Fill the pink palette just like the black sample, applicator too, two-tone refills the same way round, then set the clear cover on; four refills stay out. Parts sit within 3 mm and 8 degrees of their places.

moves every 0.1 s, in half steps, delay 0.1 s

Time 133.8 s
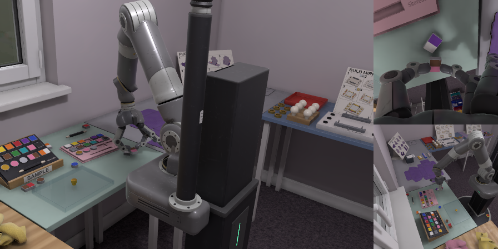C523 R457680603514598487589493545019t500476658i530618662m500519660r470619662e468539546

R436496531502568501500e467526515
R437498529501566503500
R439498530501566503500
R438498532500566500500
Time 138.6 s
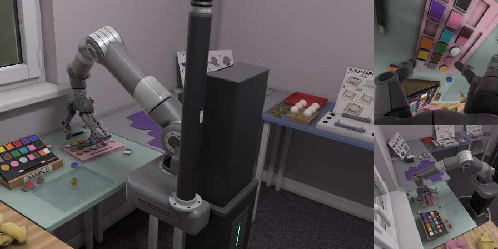C523 R399675613504598480593489465094t500440676i530625657m500558678r470625657e441563550

R466502490500486500500
R465502488498486499500
R464502489499484497500
R466502490501484498500
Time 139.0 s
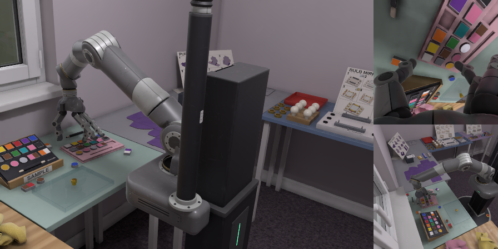C523 R391675610507598480596488476094t500440676i530625657m500558678r470625657e438566550

R464502489500486500500
R465504488500486500500
R464504489500486500500
R467504489499486497500
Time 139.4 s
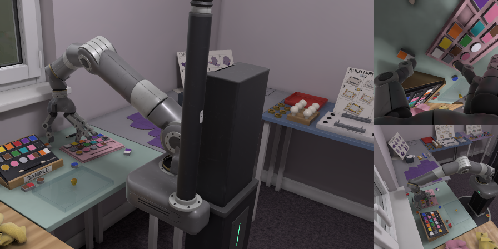C523 R383676608510598481598487488094t500440676i530625657m500558678r470625657e435571550

R470504491501488498500
R472506492500490500500
R476504492500494500500
R484506495500496500500
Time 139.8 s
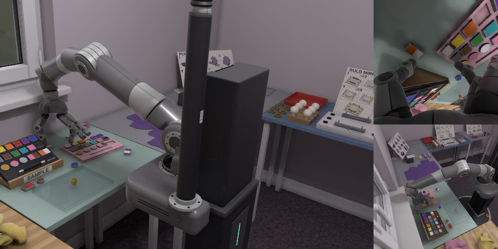C523 R377677606513597482599486496094t500440676i530625657m500558678r470625657e432576550

R488504497
R490502496500498500500
R494502499
hold
